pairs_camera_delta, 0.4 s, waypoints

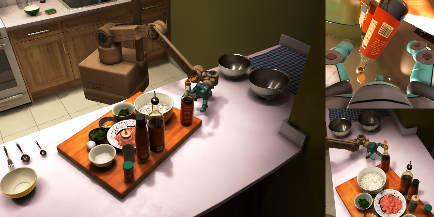R 180 -50 1587, -48 57 -67, 87 27 -41, 114, tips 0 -67 120, 59 34 120, -58 34 119. Camera 1081, -2 -79 -61

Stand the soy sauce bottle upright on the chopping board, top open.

done
